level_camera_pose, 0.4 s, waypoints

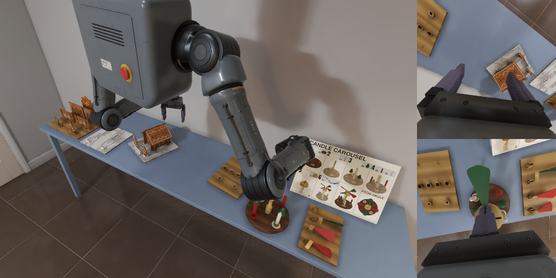R 340 743 723, 11 97 20, 85 1 -52, 3. L -164 659 1076, 0 100 0, -99 0 17, 94. Base. Camera 1755, 2 59 80, 100 -4 0
R585686431511597520585501448003 L459665519500600500401500517094 B500500500

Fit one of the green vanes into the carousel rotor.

R585686431510597520588501452016 B499500501
